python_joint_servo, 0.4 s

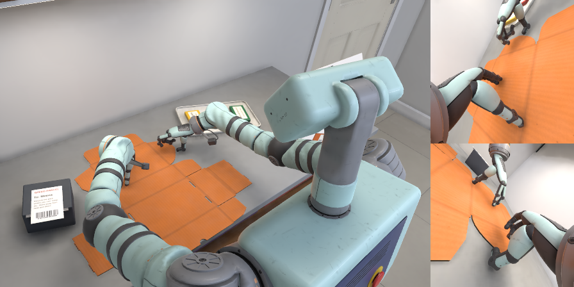R joints 59 20 -6 35 97 -69 -55, 675 -152 809, 18 29 -94, 50 80 34, 31, tips 13 10 91, 13 70 91, 5 37 63. L joints 71 19 -55 48 76 -52 12, 656 14 813, 3 -1 -100, -76 64 -3, 81, tips 13 11 103, 18 -89 104, 4 -89 105. Torso joints 230. Base. Camera -118 450 1669, 54 -56 -63, -66 -75 10
right.servo_j([1.026, 0.350, -0.110, 0.615, 1.690, -1.204, -0.962])
right.gripper.move(0.031)
right.move_thumb(0.013, 0.010, 0.091)
right.move_index(0.013, 0.070, 0.091)
right.move_middle(0.005, 0.037, 0.063)
left.servo_j([1.243, 0.326, -0.961, 0.840, 1.327, -0.916, 0.206])
left.gripper.move(0.081)
left.move_thumb(0.013, 0.011, 0.103)
left.move_index(0.018, -0.089, 0.104)
left.move_middle(0.004, -0.089, 0.105)
torso.move(0.230)
base.move(0.000, 0.000, 0.000)

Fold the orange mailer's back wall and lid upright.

right.servo_j([1.105, 0.318, -0.096, 0.461, 1.695, -1.173, -1.051])
right.move_thumb(0.012, 0.009, 0.091)
right.move_index(0.013, 0.069, 0.091)
left.servo_j([1.255, 0.295, -0.957, 0.768, 1.361, -0.927, 0.159])
left.move_thumb(0.014, 0.009, 0.104)
left.move_middle(0.004, -0.091, 0.106)
torso.move(0.229)
